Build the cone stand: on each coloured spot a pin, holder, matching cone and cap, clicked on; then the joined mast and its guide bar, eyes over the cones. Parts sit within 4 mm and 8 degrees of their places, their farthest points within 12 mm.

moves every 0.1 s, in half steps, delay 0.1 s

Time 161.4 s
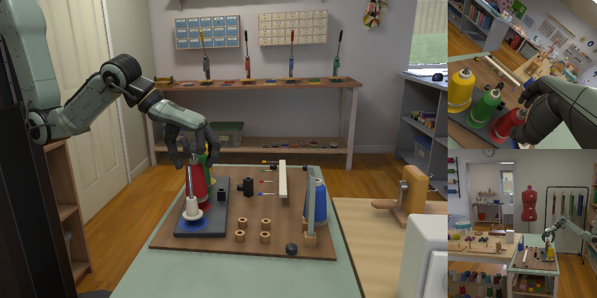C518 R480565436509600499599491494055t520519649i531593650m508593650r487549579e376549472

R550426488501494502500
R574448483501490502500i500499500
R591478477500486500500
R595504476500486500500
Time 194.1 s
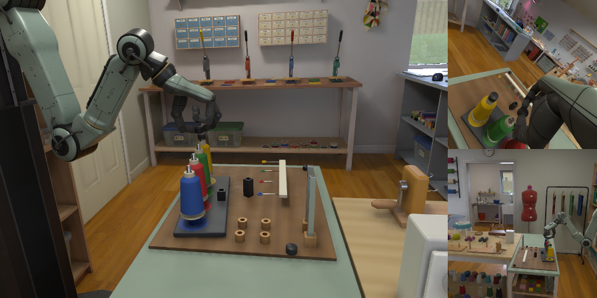C518 R483554455505600501598495520008t522536629i524574631m508553578r487550569e394559466

hold
hold
hold
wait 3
R496512501
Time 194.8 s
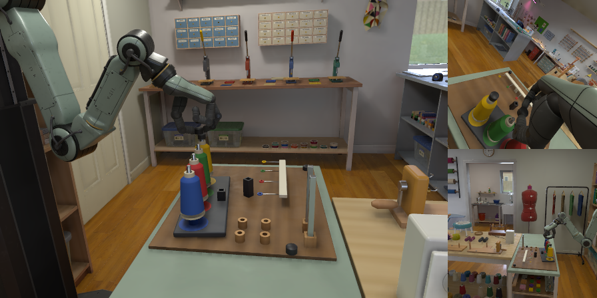C518 R483555455505600501598495520008t522536629i524574631m508553578r487550569e394559466

R492524503
R492530503
R497528502i501496497r500501500
R498520501
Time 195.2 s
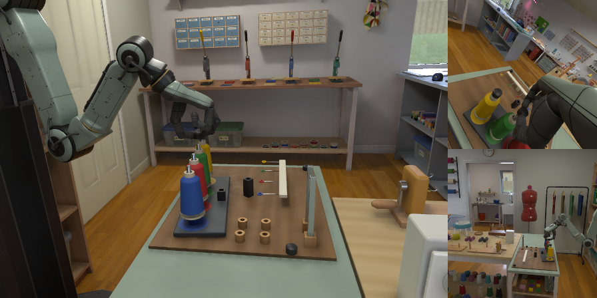C518 R482559455505600501598495520008t522536629i524574631m508553578r487550569e390560467

R500512500
R500510500
R500512500
R499510498
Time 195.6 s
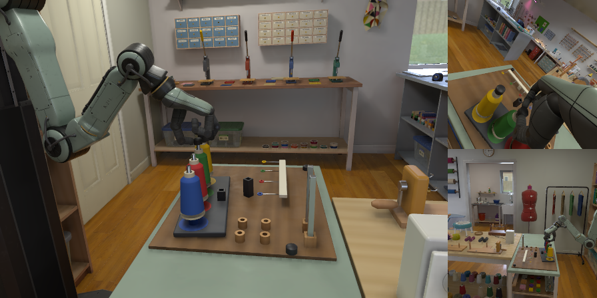C518 R481563455505600501598495520008t522536629i524574630m508553578r487551569e388560468

R501506497
hold
hold
hold
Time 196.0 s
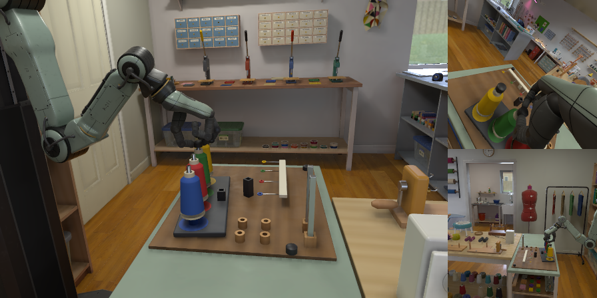C518 R481564455505600501598495520008t522536629i524574630m508553578r487551569e387561469

Rt500501500i500498500
Rt501500500i500499500
Rt500499500i500501500
hold
Rt499499499i500501499
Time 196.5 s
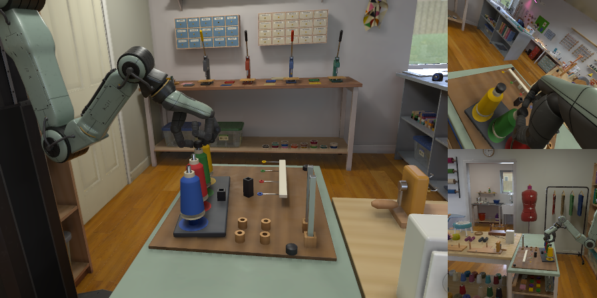C518 R481564455505600501598495520009t523535629i524575630m508553578r487551569e387561469

Rt500498500i500501500
Rt500494501i499505499m500500501
Rt500495500i499506500m500499505r500498505
Rt500498500m500500507r500499506
